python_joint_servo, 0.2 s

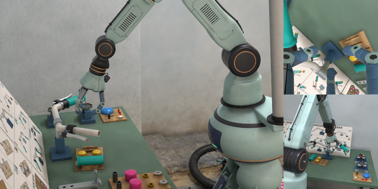R joints 6 27 106 -2 20 -116, 555 -62 154, 34 -6 -94, -35 92 -19, 56, tips 0 -36 146, 31 18 146, -31 18 147. Torso joints 289. Base. Camera 575 1472 733, -15 -93 -33, -99 16 -1
arm.servo_j([0.099, 0.464, 1.846, -0.038, 0.355, -2.025])
arm.gripper.move(0.056)
arm.move_thumb(0.000, -0.036, 0.146)
arm.move_index(0.031, 0.018, 0.146)
arm.move_middle(-0.031, 0.018, 0.147)
torso.move(0.289)
base.move(0.000, 0.000, 0.000)

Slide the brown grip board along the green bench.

arm.servo_j([0.024, 0.470, 1.910, 0.006, 0.298, -1.816])
arm.move_index(0.030, 0.018, 0.146)
